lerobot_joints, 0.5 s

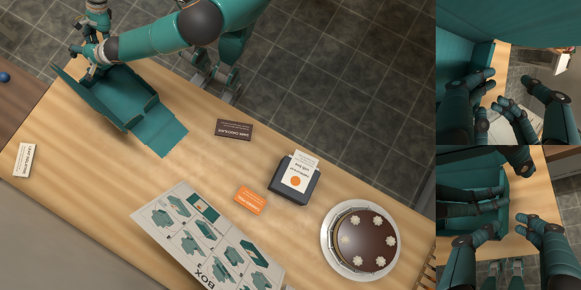R joints 59 59 -48 136 -128 93 -2, 417 -155 91, 49 9 -87, -8 -99 -15, 24, tips 0 -21 145, 12 20 146, -12 19 146. L joints 122 25 -120 92 -40 3 -25, 478 -167 106, 21 -68 -70, 12 -70 71, 42, tips 0 30 145, 12 -30 147, -12 -29 147. Torso joints 480. Base. Camera 636 466 1105, -17 -13 -98, -57 82 -1
{"right_j1.pos": 59.4, "right_j2.pos": 59.0, "right_j3.pos": -48.3, "right_j4.pos": 136.3, "right_j5.pos": -128.5, "right_j6.pos": 92.5, "right_j7.pos": -2.4, "right_grip.pos": 19, "right_thumb_x.pos": 0.0, "right_thumb_y.pos": -21.2, "right_thumb_z.pos": 145.1, "right_index_x.pos": 11.5, "right_index_y.pos": 20.1, "right_index_z.pos": 146.2, "right_middle_x.pos": -11.5, "right_middle_y.pos": 19.1, "right_middle_z.pos": 146.0, "left_j1.pos": 122.5, "left_j2.pos": 25.0, "left_j3.pos": -120.4, "left_j4.pos": 91.9, "left_j5.pos": -39.7, "left_j6.pos": 3.5, "left_j7.pos": -25.1, "left_grip.pos": 34, "left_thumb_x.pos": 0.0, "left_thumb_y.pos": 30.1, "left_thumb_z.pos": 145.2, "left_index_x.pos": 11.5, "left_index_y.pos": -29.7, "left_index_z.pos": 146.5, "left_middle_x.pos": -11.5, "left_middle_y.pos": -29.1, "left_middle_z.pos": 146.8, "t1.pos": 479.8, "forward.pos": 0.0, "left.pos": 0.0, "turn_left.pos": 0.0}

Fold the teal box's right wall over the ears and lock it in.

{"right_j1.pos": 57.4, "right_j2.pos": 58.5, "right_j3.pos": -50.0, "right_j4.pos": 135.2, "right_j5.pos": -132.0, "right_j6.pos": 90.6, "right_j7.pos": -3.0, "right_grip.pos": 19, "right_thumb_x.pos": 0.0, "right_thumb_y.pos": -21.3, "right_thumb_z.pos": 145.0, "right_index_x.pos": 11.5, "right_index_y.pos": 20.2, "right_index_z.pos": 146.1, "right_middle_x.pos": -11.5, "right_middle_y.pos": 18.7, "right_middle_z.pos": 146.1, "left_j1.pos": 120.0, "left_j2.pos": 24.9, "left_j3.pos": -120.0, "left_j4.pos": 91.2, "left_j5.pos": -40.8, "left_j6.pos": 3.0, "left_j7.pos": -26.5, "left_grip.pos": 51, "left_thumb_x.pos": 0.0, "left_thumb_y.pos": 29.8, "left_thumb_z.pos": 145.2, "left_index_x.pos": 11.5, "left_index_y.pos": -45.9, "left_index_z.pos": 148.7, "left_middle_x.pos": -11.5, "left_middle_y.pos": -57.2, "left_middle_z.pos": 146.2, "t1.pos": 478.1, "forward.pos": 0.0, "left.pos": 0.0, "turn_left.pos": 0.0}
